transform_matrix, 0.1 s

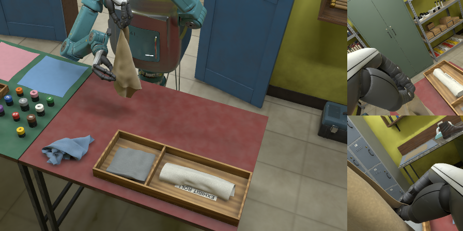R 538 51 1020, 30 92 -26, 95 -31 0, 0, tips 14 40 125, 20 49 125, 5 49 126. L 520 82 1253, 26 24 -93, -4 -96 -26, 0, tips 15 -45 121, 21 -53 124, 4 -55 124. Base. Camera 1621 640 2025, -68 -20 -70, -34 94 6
right matrix: 0.081 0.950 0.301 0.538 0.251 -0.312 0.917 0.051 0.965 0.001 -0.263 1.020; gripper: 0.000; thumb: 0.014 0.040 0.125; index: 0.020 0.049 0.125; middle: 0.005 0.049 0.126
left matrix: 0.963 -0.045 0.264 0.520 -0.110 -0.965 0.238 0.082 0.245 -0.259 -0.934 1.253; gripper: 0.000; thumb: 0.015 -0.045 0.121; index: 0.021 -0.053 0.124; middle: 0.004 -0.055 0.124
base: 0.000 0.000 0.000

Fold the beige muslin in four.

right matrix: 0.081 0.950 0.301 0.539 0.250 -0.312 0.917 0.051 0.965 0.001 -0.263 1.020; thumb: 0.016 0.060 0.118; index: 0.020 0.038 0.121; middle: 0.005 0.042 0.123
left matrix: 0.963 -0.045 0.264 0.520 -0.110 -0.965 0.238 0.083 0.245 -0.259 -0.934 1.253; thumb: 0.017 -0.053 0.118; index: 0.020 -0.047 0.122; middle: 0.004 -0.052 0.123
